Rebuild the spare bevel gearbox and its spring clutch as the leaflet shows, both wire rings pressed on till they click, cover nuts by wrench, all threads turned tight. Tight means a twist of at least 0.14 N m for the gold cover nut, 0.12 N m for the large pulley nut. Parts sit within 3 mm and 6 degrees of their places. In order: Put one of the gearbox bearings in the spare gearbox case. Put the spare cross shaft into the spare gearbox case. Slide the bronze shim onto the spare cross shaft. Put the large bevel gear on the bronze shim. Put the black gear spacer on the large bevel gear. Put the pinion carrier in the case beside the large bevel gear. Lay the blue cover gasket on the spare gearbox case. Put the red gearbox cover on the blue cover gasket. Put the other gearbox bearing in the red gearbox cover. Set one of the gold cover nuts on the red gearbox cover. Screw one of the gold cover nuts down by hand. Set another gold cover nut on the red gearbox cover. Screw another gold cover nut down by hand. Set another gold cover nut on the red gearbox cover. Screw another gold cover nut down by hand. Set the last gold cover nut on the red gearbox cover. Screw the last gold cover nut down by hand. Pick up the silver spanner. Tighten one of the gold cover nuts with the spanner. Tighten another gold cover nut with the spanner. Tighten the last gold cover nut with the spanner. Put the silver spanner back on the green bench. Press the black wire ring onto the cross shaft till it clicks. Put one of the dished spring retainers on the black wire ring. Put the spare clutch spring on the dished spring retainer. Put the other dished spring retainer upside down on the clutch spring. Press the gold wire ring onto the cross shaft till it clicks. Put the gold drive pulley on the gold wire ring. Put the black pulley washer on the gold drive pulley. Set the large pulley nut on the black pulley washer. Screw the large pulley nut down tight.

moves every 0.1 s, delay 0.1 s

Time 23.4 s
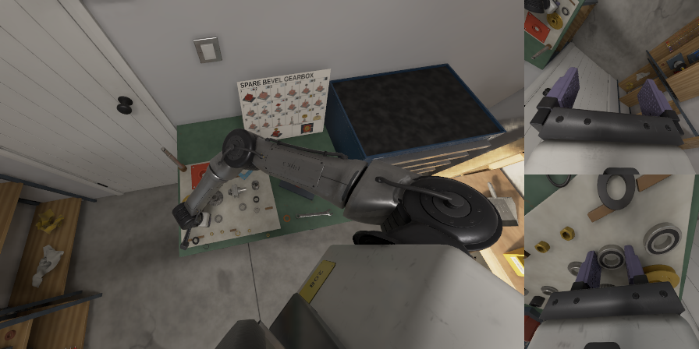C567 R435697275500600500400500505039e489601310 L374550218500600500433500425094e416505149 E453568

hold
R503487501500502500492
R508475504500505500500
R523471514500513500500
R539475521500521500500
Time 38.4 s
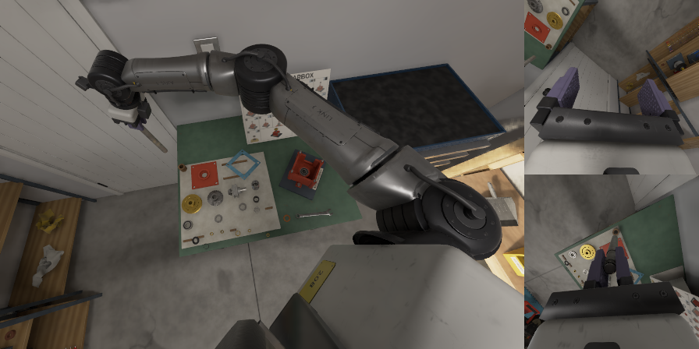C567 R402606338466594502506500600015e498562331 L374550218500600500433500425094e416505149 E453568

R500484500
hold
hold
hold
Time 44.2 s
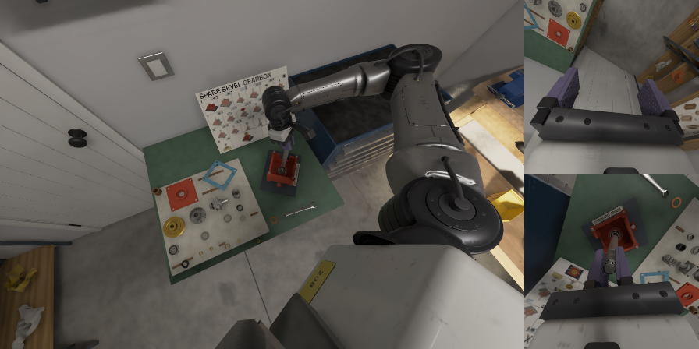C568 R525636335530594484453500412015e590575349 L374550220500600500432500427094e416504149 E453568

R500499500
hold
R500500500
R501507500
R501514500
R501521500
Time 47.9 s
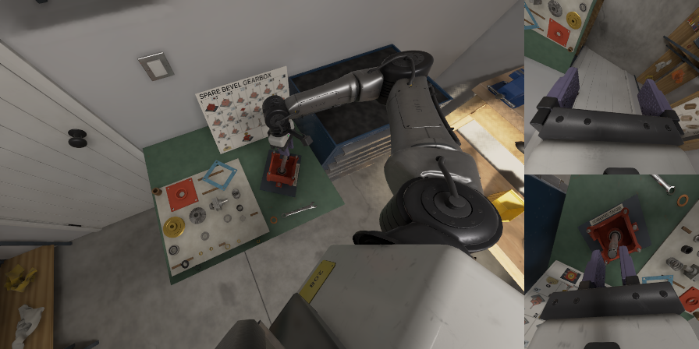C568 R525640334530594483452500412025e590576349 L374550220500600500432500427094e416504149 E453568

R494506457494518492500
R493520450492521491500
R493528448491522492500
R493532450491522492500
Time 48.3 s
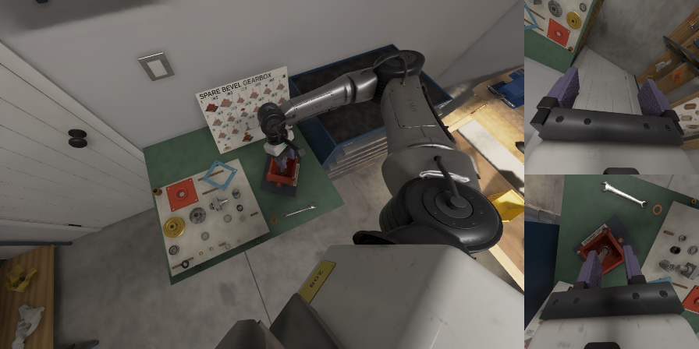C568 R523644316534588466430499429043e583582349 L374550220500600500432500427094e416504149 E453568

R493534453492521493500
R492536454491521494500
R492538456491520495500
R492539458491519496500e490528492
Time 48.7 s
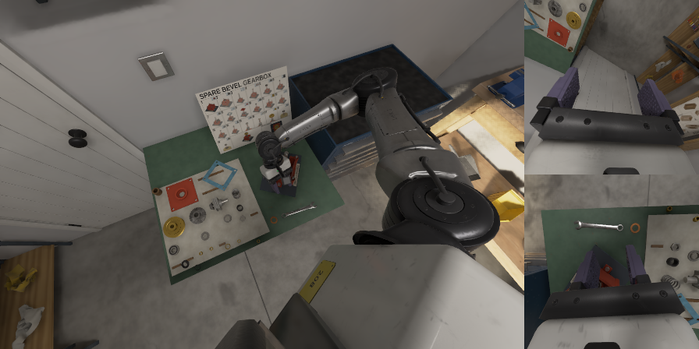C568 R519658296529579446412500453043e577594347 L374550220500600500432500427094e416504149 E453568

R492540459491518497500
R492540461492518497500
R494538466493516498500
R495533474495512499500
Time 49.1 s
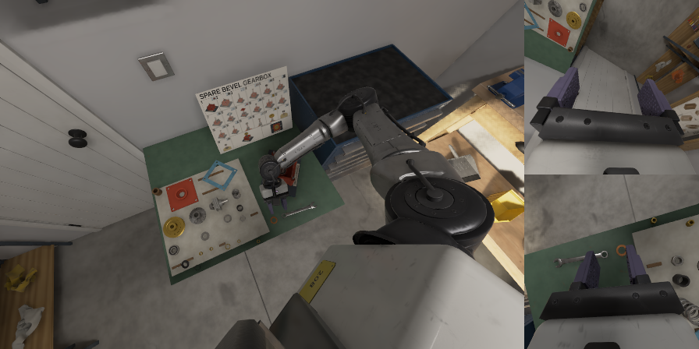C568 R516674279517570431403501477043e574607342 L374550220500600500432500427094e416504149 E453568

R497528486497507499500
R498523494
R499513499
hold
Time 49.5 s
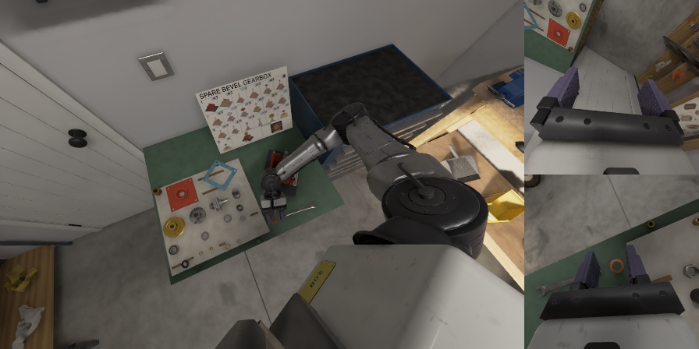C568 R515685274512567427401501485043e572613339 L374550220500600500432500427094e416504149 E453568

hold
R500500500
hold
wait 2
R500509500499501501500
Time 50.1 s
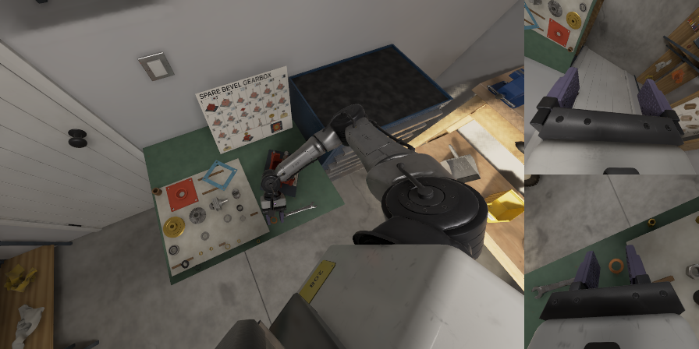C568 R515685274512567427401501485043e573613339 L374550220500600500432500427094e416504149 E453568

R500519500
R500521499
R500518500
R500516501
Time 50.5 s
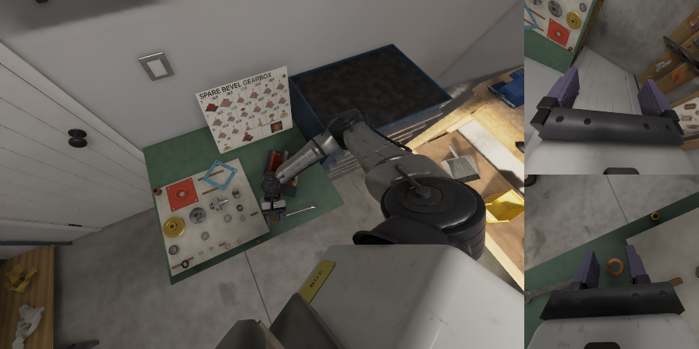C568 R515693274511567426401500486043e572617337 L374550220500600500432500427094e416504149 E453568

R500513500
R500508500
hold
hold
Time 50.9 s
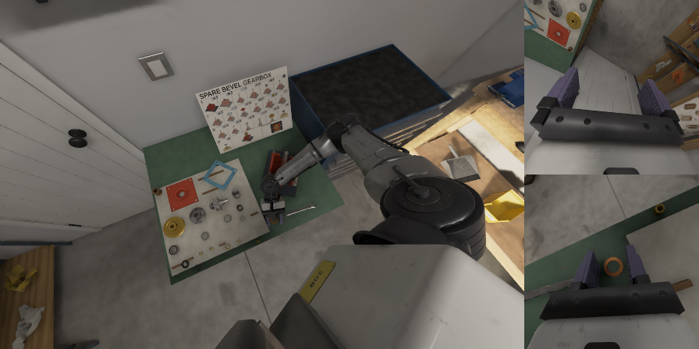C568 R515696274511566426401500486043e571619336 L374550220500600500432500427094e416504149 E453568

R500501501501500500481
hold
hold
hold
hold
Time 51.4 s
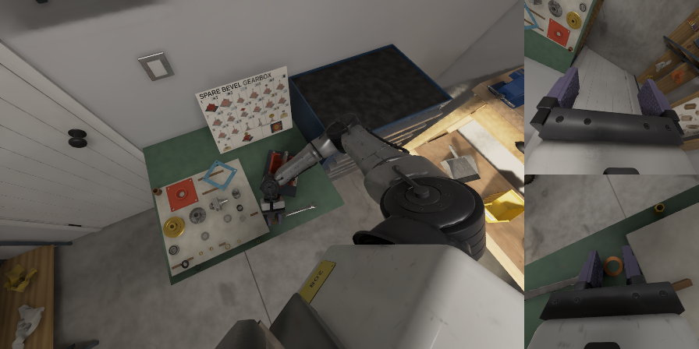C568 R515696274511567426401500486031e571619336 L374550220500600500432500427094e416504149 E453568

R501501500
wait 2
R501488500500500500490e501492506
R501474501
R500461505
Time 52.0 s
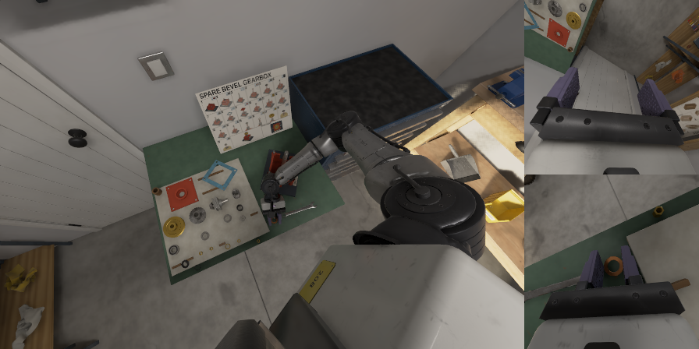C568 R515691274511567427401500486031e572615338 L374550220500600500432500427094e416504149 E453568

R501457509
R503456519499501500500
R505456529
R507456535500502500500
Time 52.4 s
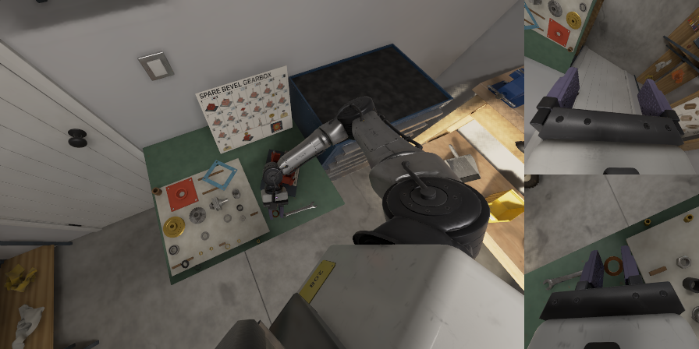C568 R516673281510567426401500487031e579604343 L374549220500600500432500427094e416504149 E453568

R507457535500502500500
R507458536499502500500
R506459538499502500500e521469505
R506460540
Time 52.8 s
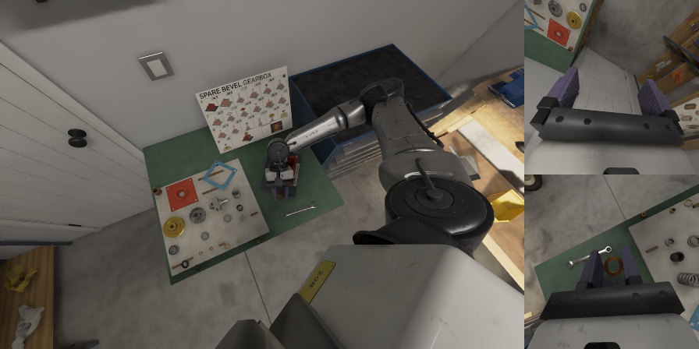C568 R519655297507567426400500490031e589591345 L374549220500600500432500427094e416504149 E453568

R507462541500502499500
R508464542500502499500
R508466544500503500500
R507468546
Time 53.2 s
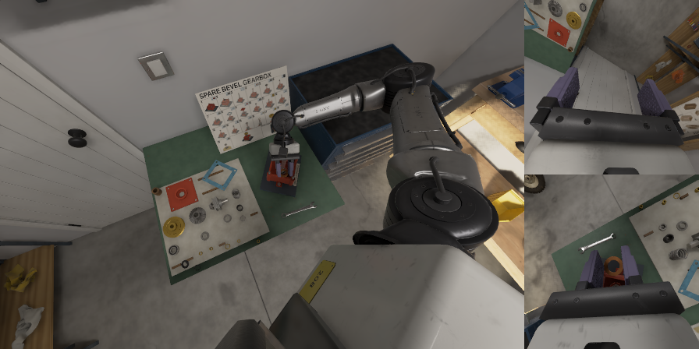C568 R522640314505567426400500493031e597582345 L374549220500600500432500427094e416504149 E453568

R507474546499502500500
R506491539500502500500
R505509529500502500500
R503522515
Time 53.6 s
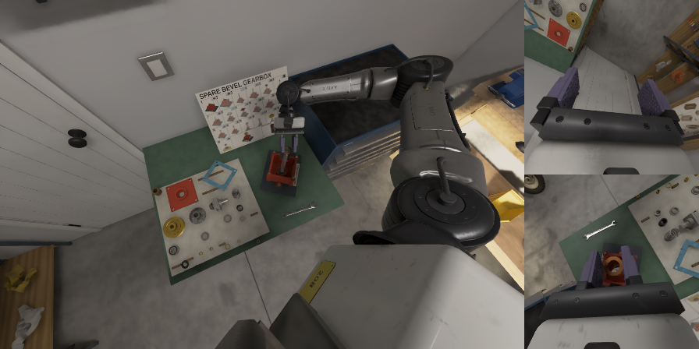C568 R525635330502567426400500496031e599579345 L374549220500600500432500427094e416504149 E453568

R501525505
R500517500
hold
hold
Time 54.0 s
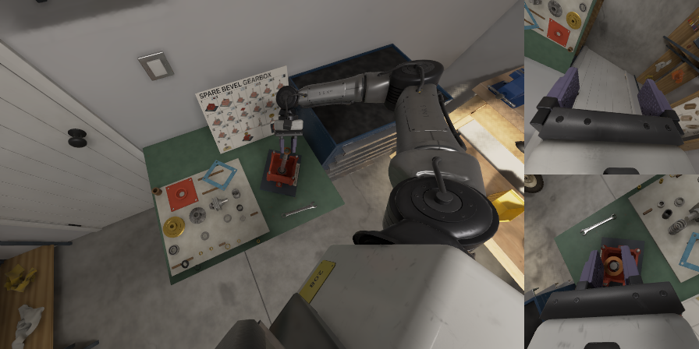C568 R525642332502567425400500496031e597581345 L374549220500600500432500427094e416504149 E453568

hold
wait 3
R501507499499500499500
R501515499
R500522499e492505502
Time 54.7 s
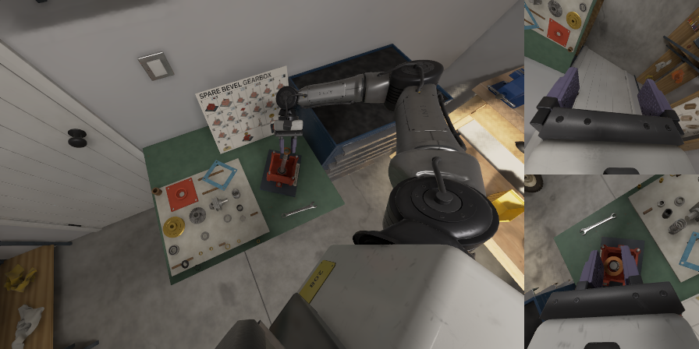C568 R526644332503566425400500497031e597583345 L374549220500600500432500427094e416504149 E453568

R500523500
R500520500
R501517500
R500512500
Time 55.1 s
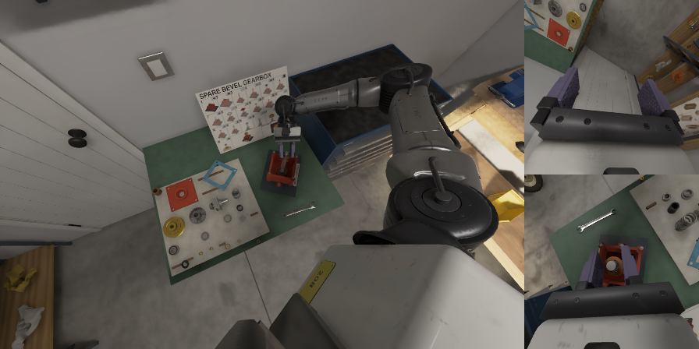C568 R526653331503566425400501497031e594585346 L374549220500600500432500427094e416504149 E453568

R500509500
R500505500
R500502500
hold
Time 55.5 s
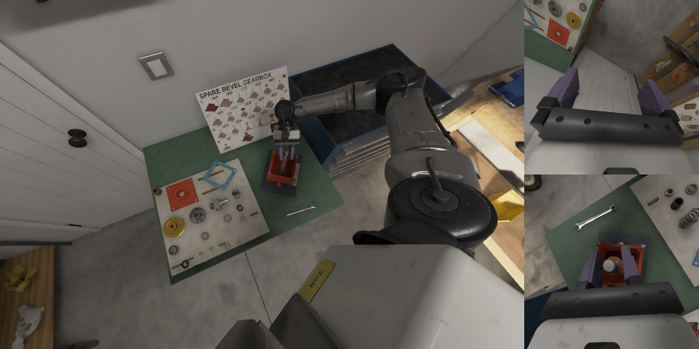C568 R526656331503566425400500497031e593586346 L374549220500600500432500427094e416504149 E453568

hold
R500513500
R500526500
R500536499
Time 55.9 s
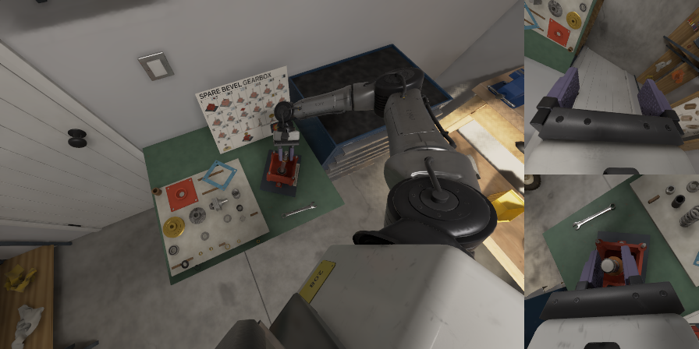C568 R526661331503566425400501497031e591589345 L374549220500600500432500427094e416504149 E453568

R500537500500500500500
R501534500
R500528500
R500516500
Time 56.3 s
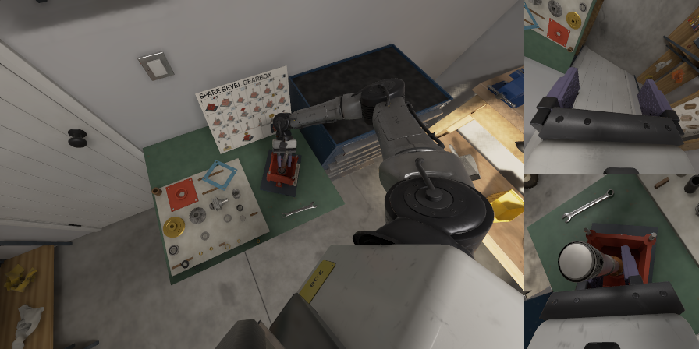C568 R526675331503566425400501496031e586596345 L374549220500600500432500427094e416504149 E453568

R500506500
hold
hold
R500500500500500500510
hold
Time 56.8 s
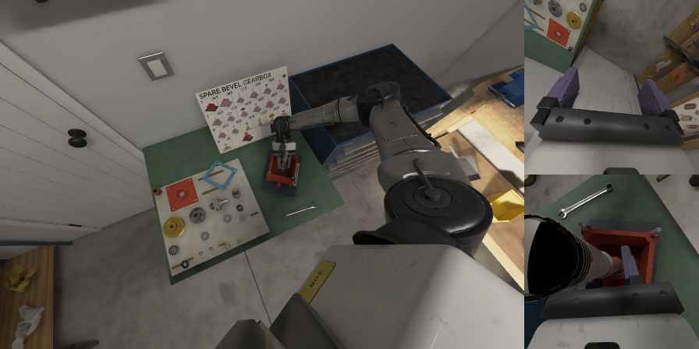C568 R526676331503566425400500497031e586597344 L374549220500600500432500427094e416504149 E453568

hold
hold
hold
hold
hold
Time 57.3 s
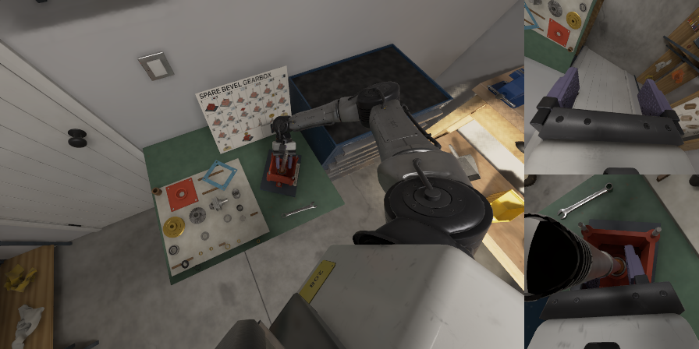C568 R526676331503566425400500497041e586597344 L374549220500600500432500427094e416504149 E453568

hold
R500486500
R500472500
R500461501
R500457500
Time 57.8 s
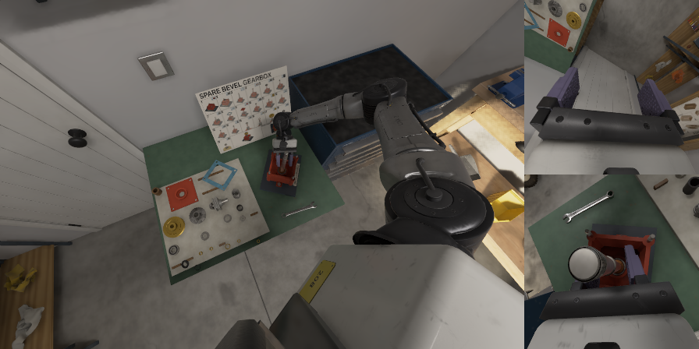C568 R526667331503566425400501497041e590592345 L374549220500600500432500427094e416504149 E453568

R500454500e514477502
R500455500e512477502
R500455501
R499455500
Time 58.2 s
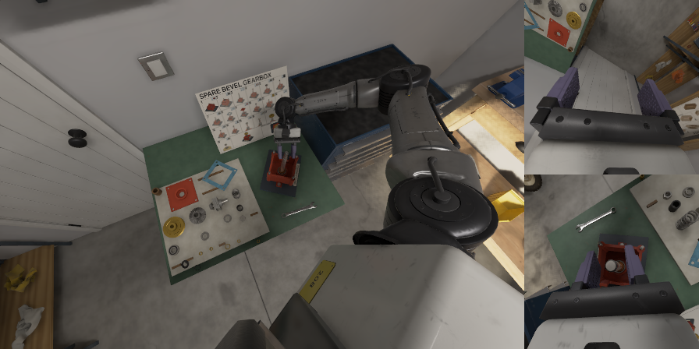C568 R526648332503566425400500497041e596583346 L374550220500600500432500427094e416504149 E453568

R494457497
R487463493499500500503
R473481485499501500500
R459500477500502500500
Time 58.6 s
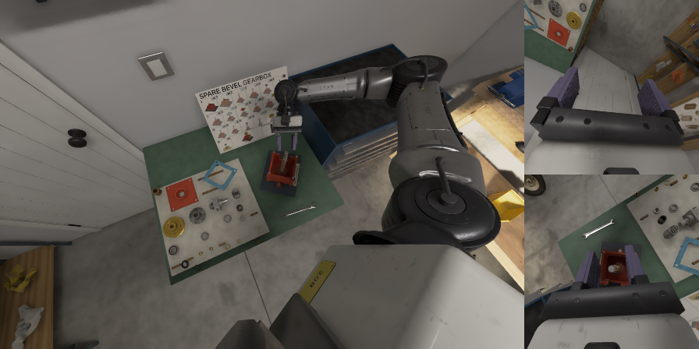C568 R520633329502566425400500497041e595580346 L374549220500600500432500427094e416504149 E453568

R452511473500502500500
R451513473500502500500e460516507
R452514474500503500500e459515505
R452515473e457515503
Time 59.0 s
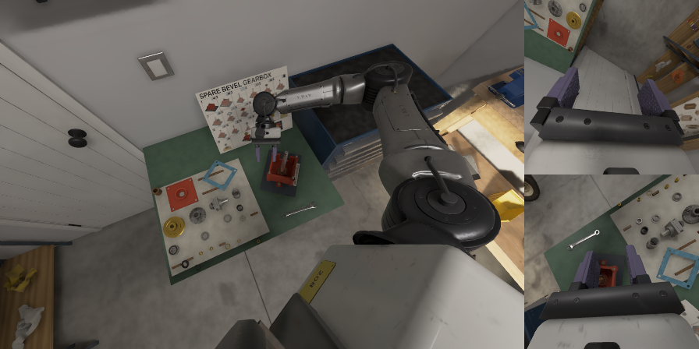C568 R500638318500566425400501500044e579586349 L374549220500600500432500427094e416504149 E453568

R452516473500502501500e456518500
R453517474500503501500e456516498
R454518475e456517495
R453519475501502500500e454517492
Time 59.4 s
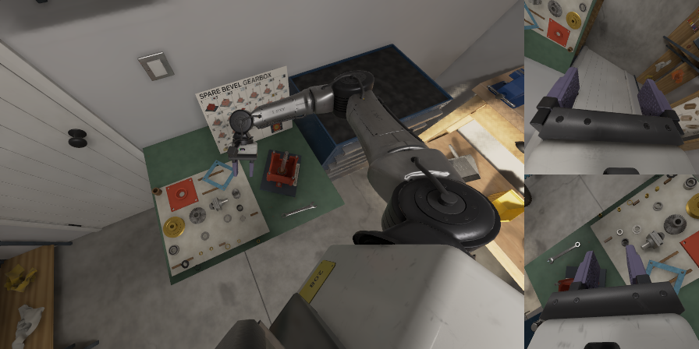C568 R480645307498566425400500503044e560593349 L374550220500600500432500427094e416504149 E453568

R453521474501503500500e455518489
R454522474e457517486
R456524475500502501500e456518483
R456524476500503501500
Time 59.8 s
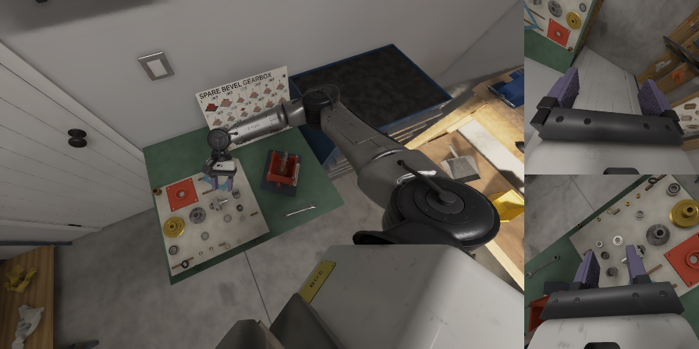C568 R461654296496566425400500506044e540601343 L374549220500600500432500427094e416504149 E453568

R456525476
R456525476501502500500
R456526476501502500500
R458526476501503500500
